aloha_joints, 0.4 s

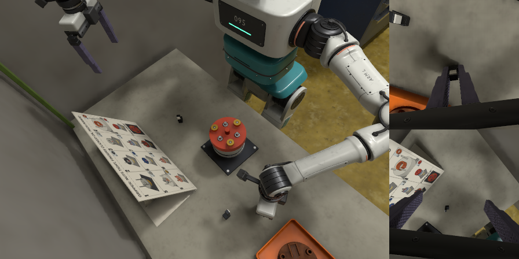R joints 127 22 -105 50 -63 111 -97, 541 -225 362, 0 0 -100, -82 -58 0, 128. L joints 96 67 -108 93 -88 78 -38, 463 412 18, 0 0 -100, -89 -46 0, 18. Torso joints 368. Base. Camera 654 481 866, -22 -47 -86, -74 65 -16
[1.675, 1.168, -1.880, 1.615, -1.536, 1.354, -0.658, 0.14, 2.213, 0.388, -1.840, 0.872, -1.100, 1.941, -1.693, 1.00, 0.368, 0.000, 0.000, 0.000]

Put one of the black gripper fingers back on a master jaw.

[1.714, 1.177, -1.856, 1.651, -1.524, 1.414, -0.633, 0.00, 2.214, 0.390, -1.840, 0.874, -1.100, 1.940, -1.692, 1.00, 0.368, 0.000, 0.000, 0.000]
